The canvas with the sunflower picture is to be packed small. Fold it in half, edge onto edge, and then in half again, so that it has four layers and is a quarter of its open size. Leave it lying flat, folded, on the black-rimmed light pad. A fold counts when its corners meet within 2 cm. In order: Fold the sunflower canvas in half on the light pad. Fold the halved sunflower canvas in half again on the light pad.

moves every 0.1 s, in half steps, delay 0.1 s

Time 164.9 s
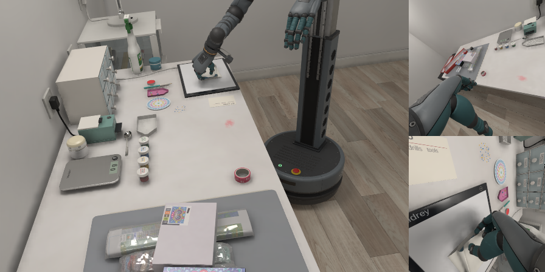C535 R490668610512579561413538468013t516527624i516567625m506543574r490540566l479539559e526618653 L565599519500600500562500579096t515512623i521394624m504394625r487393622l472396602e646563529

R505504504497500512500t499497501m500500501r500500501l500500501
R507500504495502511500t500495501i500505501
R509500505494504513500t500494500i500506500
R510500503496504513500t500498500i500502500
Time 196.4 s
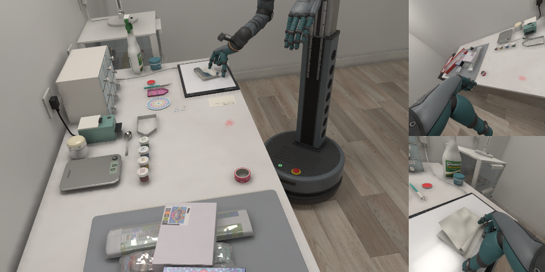C535 R501671626469594484446497584064t514493623i515600625m506544575r490540566l479539560e561626672 L565599519500600500562500579096t515512623i521394624m504394625r487393622l472396602e646563529

R501502502t501504501i500497500
Rt500505501
Rt500505501i500498501
Rt500505501i500498501
Rt500505501i500497501
Rt500505501
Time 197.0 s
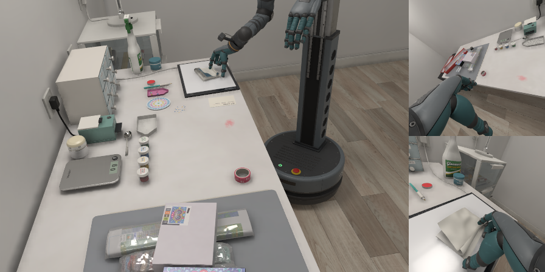C535 R501671626470594483446498584060t515496624i515598625m506544575r490540566l479539560e561626672 L565599519500600500562500579096t515512623i521394624m504394625r487393622l472396602e646563529

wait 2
R499498502t499505500i500497500
R499494502
R499486502t499502500
R501480502t500497500
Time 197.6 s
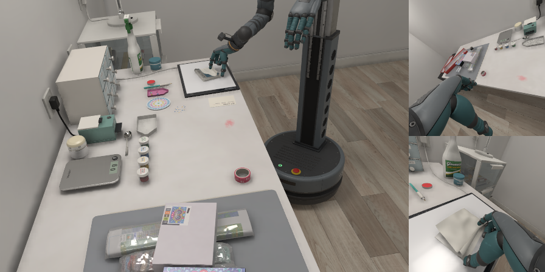C535 R501670626470594483446498584053t515501625i515595625m506544575r490540566l479539560e561626672 L565599519500600500562500579096t515512623i521394624m504394625r487393622l472396602e646563529

R501472502t500496500i500501500
R499464502i500502500
R499472502i500502500
R501488502
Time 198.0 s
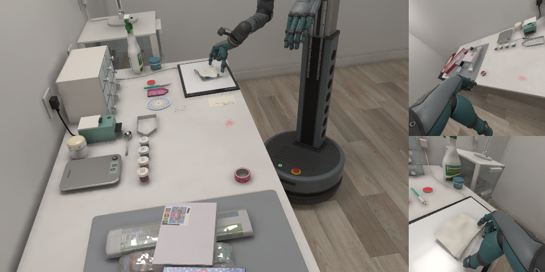C535 R501664626470594483446497584057t515497625i515595625m506544575r490540566l479539560e561626672 L565599519500600500562500579096t515512623i521394624m504394625r487393622l472396602e646563529

hold
hold
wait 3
R500498500506488500500t500501500i500498500
R498496499515476498500t500504500i500495500
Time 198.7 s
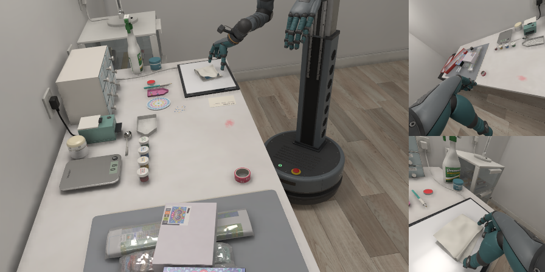C535 R501663626470594484446497584058t515497625i515596625m506544575r490540566l479539560e561626672 L565599519500600500562500579096t515512623i521394624m504394625r487393622l472396602e646563529

R498494499517472499500
R498494499517470499500t500506500i500495500e474492520
R498496499517470499500t500503500i500495500
R500498500517472499500t500505500i500495500
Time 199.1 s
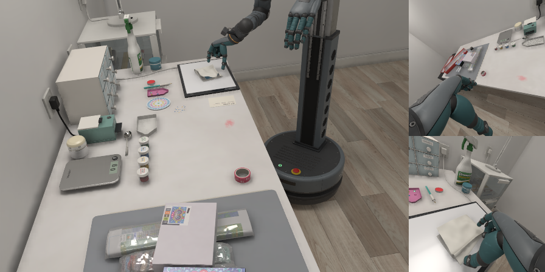C535 R501662626473596489430488571051t515501625i515591625m506544575r490540566l479539560e557624676 L565599519500600500562500579096t515512623i521394624m504394625r487393622l472396602e646563529

R500496500516472500500t500508500i500495500
R498496499516472500500t500506500i500495500
R500498500517472499500t500509500i500495500
R500500500517472499500t500504500i500495500
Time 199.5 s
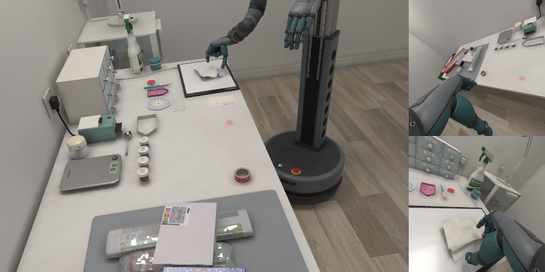C535 R500661626475597497417480552040t515509625i515585625m506544575r490540566l479539560e552622680 L565599519500600500562500579096t515512623i521394624m504394625r487393622l472396602e646563529

R500500500517470499500t500508500i500495500e472486517
R500500500517470499500t500504500i500493500
R500502500517472499500t500508500i500495500
R500502500516472500500t500504500i500493500
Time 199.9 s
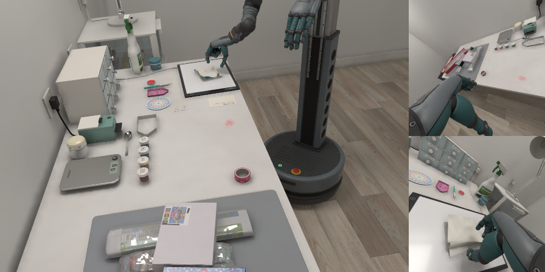C535 R500661626476597505407476528029t515516625i515578625m506544575r490540566l479539560e547619684 L565599519500600500562500579096t515512623i521394624m504394625r487393622l472396602e646563529

R500502500516472500500t500504500
R500502500517472499500t500506500i500493500
R501502498517472499500t500505500
R500504500517472499500t500505500i500495500
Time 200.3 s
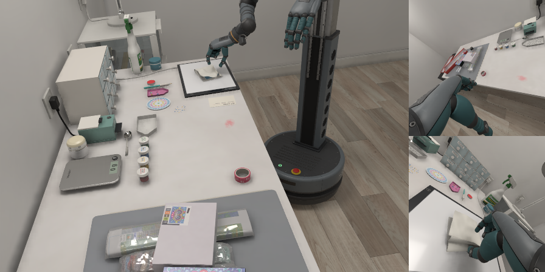C535 R500662626475596512404474504020t515522625i515571626m506543575r490540566l479539560e543616687 L565599519500600500562500579096t515512623i521394624m504394625r487393622l472396602e646563529

R500504500517472499500t500505500i500495500e472480511
R500504500515474500500t500506500i500495500
R500502500508484500500t500504499i500496499
Rt501512497i501488497m500500498r500500498l500500498
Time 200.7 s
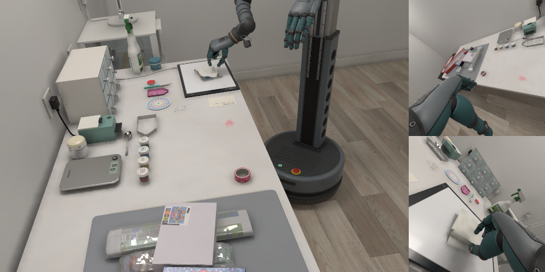C535 R499663626472594519405475480011t515528625i515565626m506543575r490540566l479539560e538612689 L565599519500600500562500579096t515512623i521394624m504394625r487393622l472396602e646563529

Rt500504499i500496499m500500499r500500499l500500499
R502498501500500500500t501509498i501492498m500500498r500500498l500500498
Rt499495502i499505502m500500501r500500501l500500501
R502502501t499495501
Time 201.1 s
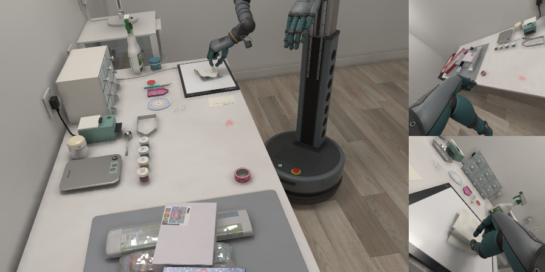C535 R499663626471594520406476478000t516536623i516557624m506544573r490540565l479539558e537612689 L565599519500600500562500579096t515512623i521394624m504394625r487393622l472396602e646563529

R499514502500496500500
R498526499500494500500
R498528499499496502500
R500522500499498504500
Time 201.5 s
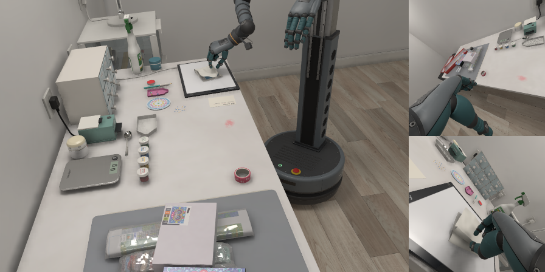C535 R499666626471594519406476475006t515531624i515562626m506544574r490540566l479539559e537612689 L565599519500600500562500579096t515512623i521394624m504394625r487393622l472396602e646563529

R501512502498498508500
R503506503497500510500t500502500i500498500
R508504502497500510500t501504500i501495499m500500499r500500499
R510502503497500512500t500502501i500497500m499500500r499500500
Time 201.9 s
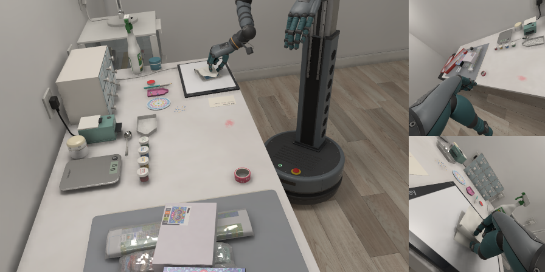C535 R499669626466592517408471475006t514532624i515561626m506544574r490540566l479539559e539613689 L565599519500600500562500579096t515512623i521394624m504394625r487393622l472396602e646563529

R509500505495500517500t500501500i500498500m499500500
R509500505494500521500t501504499i501495499m500500498r500500499l500500499
R511502505494500523500t500505500i500495500m501500500r501500500l501500500
R512504503494500523500i500496500
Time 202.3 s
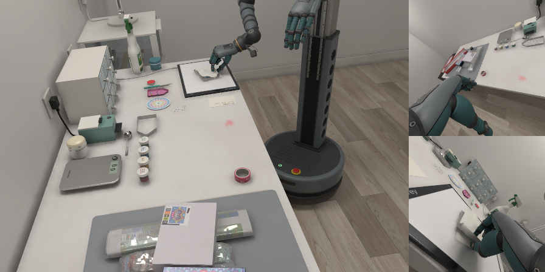C535 R500669626455588514412459476000t515535624i516557625m506544574r490540566l479539559e543614690 L565599519500600500562500579096t515512623i521394624m504394625r487393622l472396602e646563529

R508502502495500517500i500496500r500500501l500500501
R504500501497500510500t500505500i501495499
Rt500505500i501494499
Rt500506500
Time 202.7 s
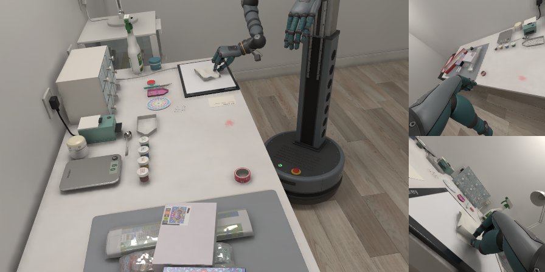C535 R501670626444582511418447477000t515539625i516553626m507543574r490540566l479539560e546616689 L565599519500600500562500579096t515512623i521394624m504394625r487393622l472396602e646563529

Rt500507499i501494498
Rt501505498i501495498
Rt500508497i501492497m500500498r500500498l500500498
Rm500500497r500500497l501500497
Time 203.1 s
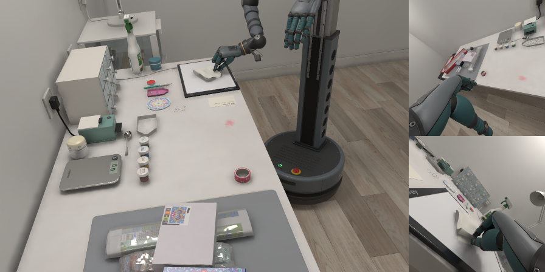C535 R501670626444582511418447478000t515541626i516555626m507544574r490540566l478539560e546616689 L565599519500600500562500579096t515512623i521394624m504394625r487393622l472396602e646563529

Rm500500497
Rt501507498m500500497r500500497l501501498
hold
R498498499501500498500t501504498i501494498m500500499r500500499
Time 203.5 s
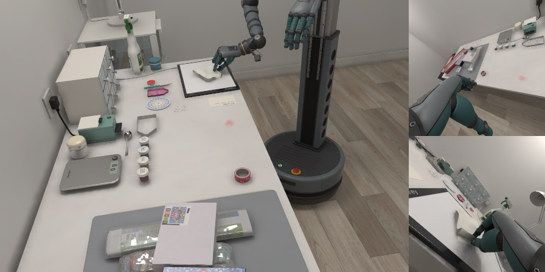C535 R501670626444582511418447478000t515540625i516554626m507544570r490540563l479540557e546616689 L565599519500600500562500579096t515512623i521394624m504394625r487393622l472396602e646563529

R496496499501500496500t500501499i500498499m500500503r500500502l500500502
R494496498502500494500t500494499i499505499m500500505r500501503l500499503
R496496501503500490500t500499500i500501500r500501503
R496492501504500487500t500493500i499507500r500500502
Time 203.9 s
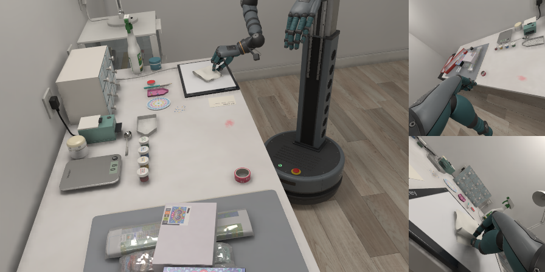C535 R500669626447584512416450477000t515538624i516556625m507543573r490540564l479539558e545615689 L565599519500600500562500579096t515512623i521394624m504394625r487393622l472396602e646563529

R496490501505500483500t500493500i499507500l500500501
R498494501503500488500i499506500
R500498500501500496500t500497500
hold
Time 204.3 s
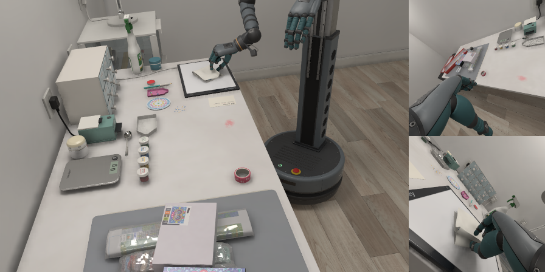C535 R500668626455588514412459475007t515531624i515562626m507544575r490540566l479539560e543614690 L565599519500600500562500579096t515512623i521394624m504394625r487393622l472396602e646563529

hold
hold
hold
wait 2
R508496494496492505500t500499500i500501500e491496502
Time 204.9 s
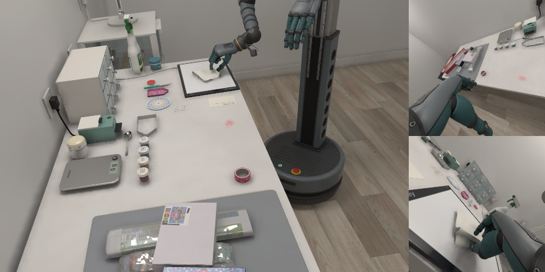C535 R500668626455588515412459476007t515531625i515563626m507544575r490540566l479539560e543614690 L565599519500600500562500579096t515512623i521394624m504394625r487393622l472396602e646563529

R515492483493482510500
R517492478488476513500
R519496476486474513500t500499500
R519502478487476509500
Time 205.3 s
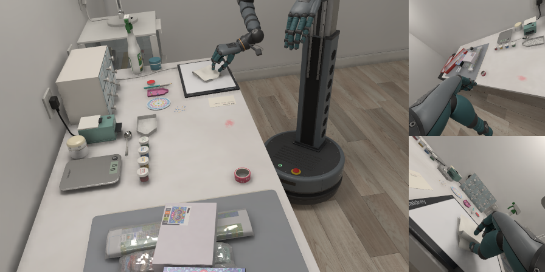C535 R502666621447585502420451467008t515530625i515563626m507544575r490540566l479539560e541613691 L565599519500600500562500579096t515512623i521394624m504394625r487393622l472396602e646563529

R514506481490478506500
R507510490495486503500
R502512499498496501500
R502508501
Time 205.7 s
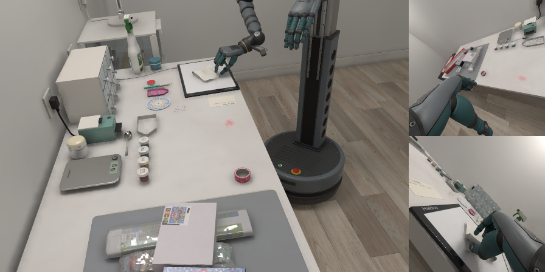C535 R504668618445583490426446460009t515530625i515563626m507544575r490540566l479539560e541611692 L565599519500600500562500579096t515512623i521394624m504394625r487393622l472396602e646563529

R502504501t500502500i500499500
R502504501t501501500
R503506503t501502500i500497500
R505504504495500509500t501502500i500495499m500500499
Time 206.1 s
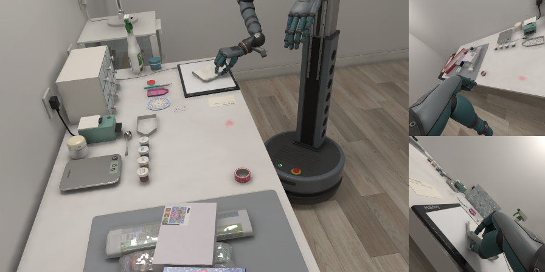C535 R504669617444582490426445460005t514533624i515563626m507544575r490540566l479539560e541612692 L565599519500600500562500579096t515512623i521394624m504394625r487393622l472396602e646563529

R507504506491500516500t501506499i501491498m500500497r500500498l500500498
R509504507488500520500t502510497i502488496r500500497l501500497
R509504505488500520500m500500497
R507504504491500516500t501505498i501495498m500500497r500500497l501501497
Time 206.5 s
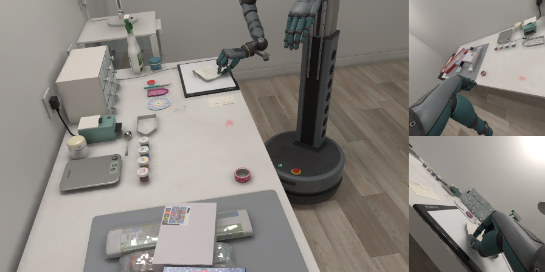C535 R506670618435575484433435464000t515539623i517553624m507544572r490540564l479539558e544613691 L565599519500600500562500579096t515512623i521394624m504394625r487393622l472396602e646563529

R505502504495500511500t500501500i500499500m500500497r500500497
R505502504498500506500t500500501i500501500m500500497l500500498
R505502504499500504500m500500497r500501498l500500498
R503502503l500501499
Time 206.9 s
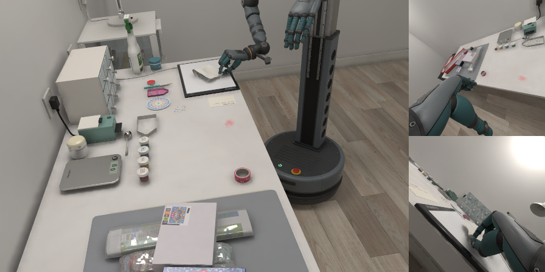C535 R506670619430569482438429467000t515539623i517554624m507544568r491540561l479540555e546615690 L565599519500600500562500579096t515512623i521394624m504394625r487393622l472396602e646563529

Ri500499500r499501499l500501499
Rt500500499i500498500r499501499
hold
Rt500501500i500497500
Rt500501500
Rm500500499
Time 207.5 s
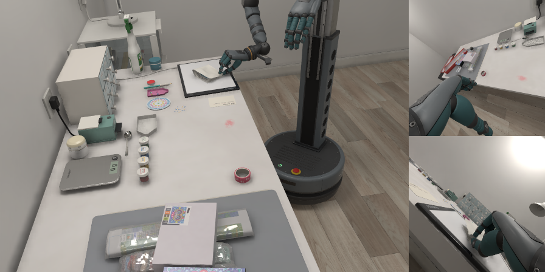C535 R507670619430569482439428467000t515540623i516555625m507544567r490542559l479541554e547616690 L565599519500600500562500579096t515512623i521394624m504394625r487393622l472396602e646563529

R498498499t500502500i500497499
R496496499t500501500
R496496499501500498500t500500501i500499499m500500502r500500501l501500501
R496494499504500493500t500497500i500503500m500500505r500500502l501498503
R494490498509500484500t500493501i499508501m500500504r500497504l501498504
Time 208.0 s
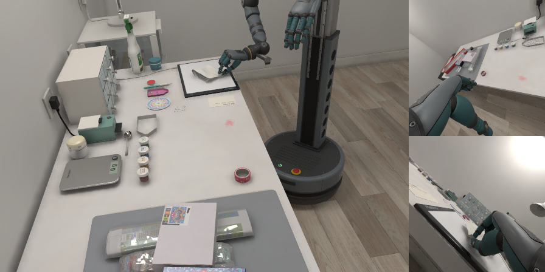C535 R506670618430569482438429466000t515539624i516554625m507544566r490541559l479541554e546615690 L565599519500600500562500579096t515512623i521394624m504394625r487393622l472396602e646563529

R494486498511500474500t500495500i499506501r500498504
R496484499514500471500t500492501i499508501m499500502l500500502
R496484499516500471500r500500502l500500502
R498490499509500482500t500496500m500500502
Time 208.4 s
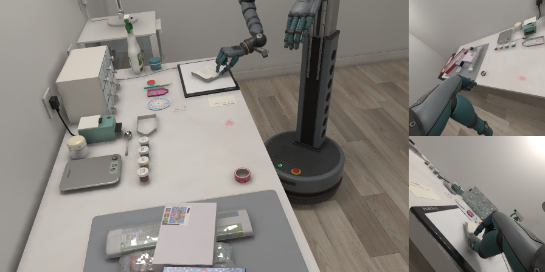C535 R505668618443581489427444461005t515533624i516561625m507544570r490539564l479539558e542611693 L565599519500600500562500579096t515512623i521394624m504394625r487393622l472396602e646563529

Rm500500502r500501502
Rm500500502
hold
R502500501501500498500t500498500i500502499
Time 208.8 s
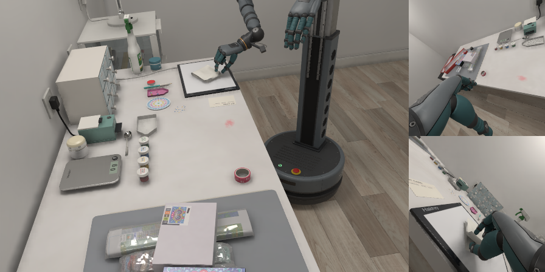C535 R505666618450586492423451459010t515529624i515565626m506544573r490540566l479539559e540610694 L565599519500600500562500579096t515512623i521394624m504394625r487393622l472396602e646563529

R500498500504500493500t500497500i500503499
R494494498508500486500e478492496
R494494498509500482500
R492492498509502482500t500498500i499502500
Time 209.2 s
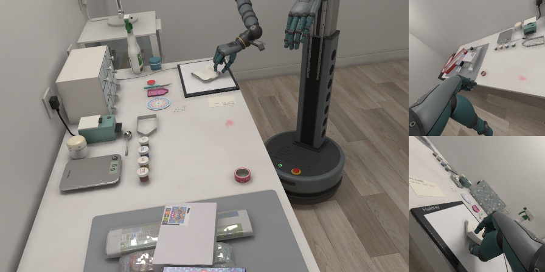C535 R505666618457590496420459457014t515526624i515568625m506544574r490540566l479539559e538609694 L565599519500600500562500579096t515512623i521394624m504394625r487393622l472396602e646563529

R489484501508506477500
R487478503506510471500t501500500i500502500
R488476507502514471500t501500500i500499500
R489480511499518475500t500503500
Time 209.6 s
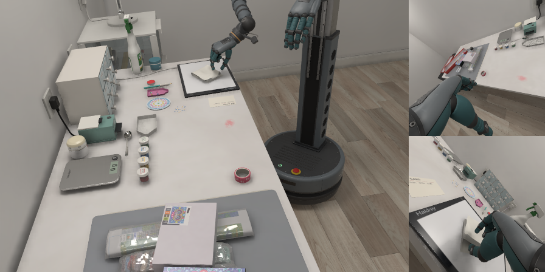C535 R502663618475597503411478460016t515525624i515569625m506544574r490540566l479539559e533606693 L565599519500600500562500579096t515512623i521394624m504394625r487393622l472396602e646563529

R490490514494524486500i500497500
R492496514489530495500i500499500e507510496
R494500515488532497500t501506499i501494499m500500499r500500498l500501499
R494500515486532498500t500503500i500497500m500500501r500501500l500501500
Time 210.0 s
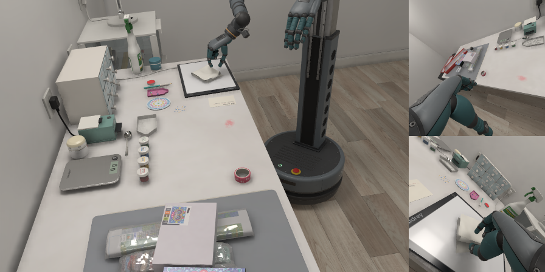C535 R500661621485599501403485479012t515528624i515567625m506544574r490540566l479539559e531605693 L565599519500600500562500579096t515512623i521394624m504394625r487393622l472396602e646563529

R494502515486532498500t500503500m500500501r500500501l500500501
R494502515488532499500t499502501i499499501r500500501
R494500515488532499500i500497500
R494500515485532500500t500501500i500496500
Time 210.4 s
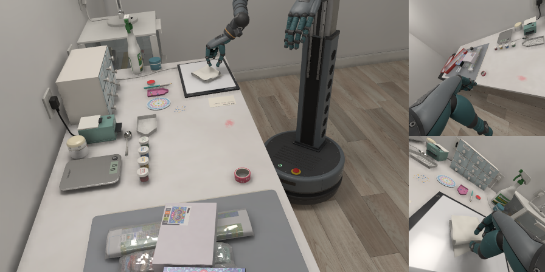C535 R499661623486599494401487505007t515532624i515564625m506544574r490540566l479539560e536609692 L565599519500600500562500579096t515512623i521394624m504394625r487393622l472396602e646563529

R494500515485532500500t501504499i501496499m500500499r500500499l500500499
R494500515486532498500t500500499i500499500m500499500r500500499e515512492
R494500515488532499500t500503499i500498499m500500499
R492502512486532498500t500507498i500494498m500500498r500500498l501501498
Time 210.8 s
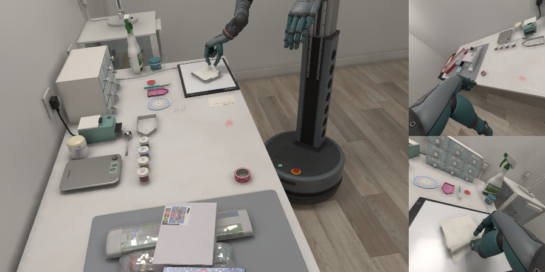C535 R497661626485598487405490531003t515534624i516561625m506543574r490540565l478539559e541612692 L565599519500600500562500579096t515512623i521394624m504394625r487393622l472396602e646563529

R494502513486532498500t501512497i502490497m500500497r500500497l501501497
R494500515488530499500t501511497i502490497m500500497r500500497
R494500515488530499500t501506498i501494498m500500497r500500497l500500498
R494500515486532498500t499491503i498507503m500500502r500500502l500500502
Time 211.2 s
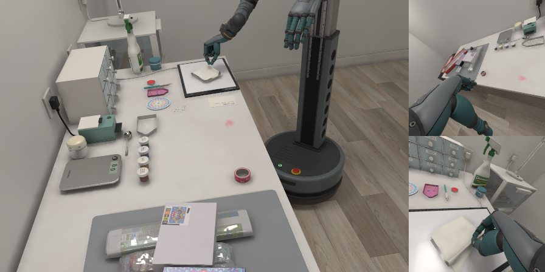C535 R495662629483597481415495553000t516542622i517554623m506544571r490540562l479540556e545615689 L565599519500600500562500579096t515512623i521394624m504394625r487393622l472396602e646563529

R494500515486532498500m500500502r500500502l500500502e512512487
R494500513486532498500e510512486
R494500513486532498500m500500502r500500502l500500502e513514483
R496502513488530499500e513512483
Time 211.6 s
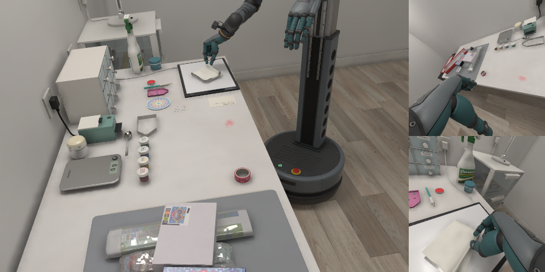C535 R493662631479595475431504573003t515534625i515560626m506544572r490540564l479540558e549618687 L565599519500600500562500579096t515512623i521394624m504394625r487393622l472396602e646563529

R497500510492518500500
hold
Rl500499500
R502500501
R502500501500500500500
R502502499497506497500
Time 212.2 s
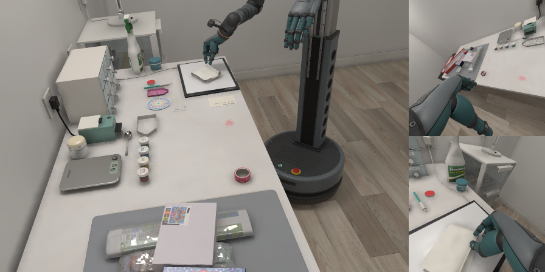C535 R492662633477593473440508579003t515533625i515561626m506543574r490540566l478539560e551619685 L565599519500600500562500579096t515512623i521394624m504394625r487393622l472396602e646563529

R503506497491514493500
R501508496488518492500
R501508496488516492500
R504510501491508493500
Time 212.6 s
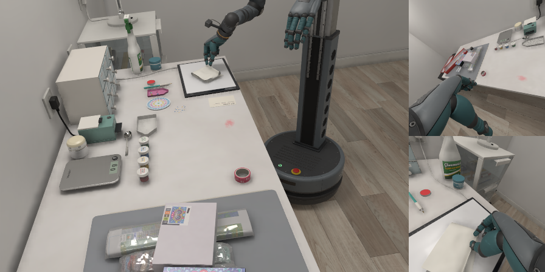C535 R493663632478593470448515584003t515533625i515561626m506543574r490540566l478539559e552621682 L565599519500600500562500579096t515512623i521394624m504394625r487393622l472396602e646563529

R505514504493500496500
R503518505492496498500
R503518505494496498500
R505516504500496500500
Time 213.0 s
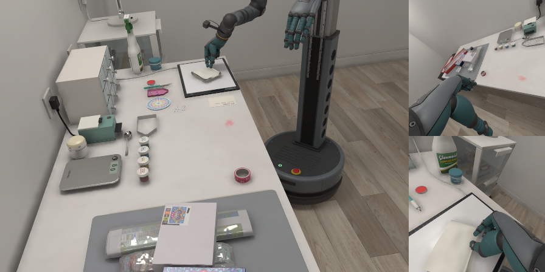C535 R493666632481591464450522584003t515533625i515561626m506543574r490540566l478539559e554621683 L565599519500600500562500579096t515512623i521394624m504394625r487393622l472396602e646563529

R506516502504496501500
R504514501505496504500
R504512501505496504500
R502510499504496501500i500502500
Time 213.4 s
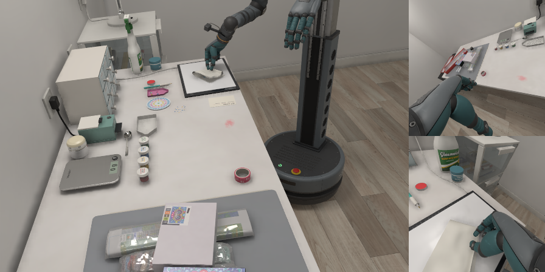C535 R494669632481592465447520583003t515533625i516559626m506543574r490540566l478539559e555621683 L565599519500600500562500579096t515512623i521394624m504394625r487393622l472396602e646563529

hold
Rt500499499i500503500
R502504501500500500500
hold
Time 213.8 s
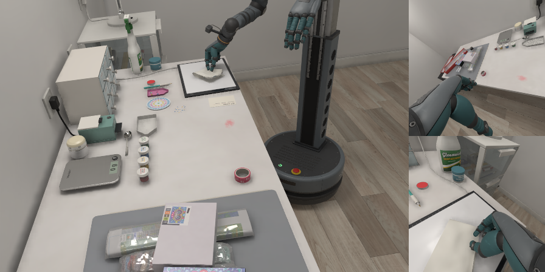C535 R494670632480592467446518582003t515533624i516559625m506543574r490540566l478539559e555621683 L565599519500600500562500579096t515512623i521394624m504394625r487393622l472396602e646563529

R502502501i499503501
R502502501500500500500
R502504499507498504500
R505504495514494508500t500498500i499504500
